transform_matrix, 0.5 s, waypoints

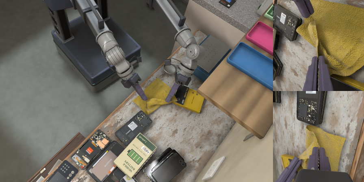R 786 -258 798, 63 17 -76, -76 -8 -65, 1. L 860 -175 794, 17 -61 -77, -51 62 -60, 2. Camera 1074 -638 1740, -31 35 -88, 65 76 7
right matrix: 0.175 -0.755 0.632 0.786 -0.982 -0.084 0.172 -0.258 -0.077 -0.650 -0.756 0.798; gripper: 0.001
left matrix: -0.843 -0.510 0.172 0.860 -0.497 0.616 -0.611 -0.175 0.206 -0.601 -0.772 0.794; gripper: 0.002

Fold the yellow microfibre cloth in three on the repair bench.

right matrix: 0.332 -0.660 0.673 0.764 -0.926 -0.094 0.365 -0.271 -0.178 -0.745 -0.643 0.826; gripper: 0.024
left matrix: -0.700 -0.594 0.397 0.853 -0.690 0.418 -0.590 -0.170 0.185 -0.687 -0.703 0.811; gripper: 0.000
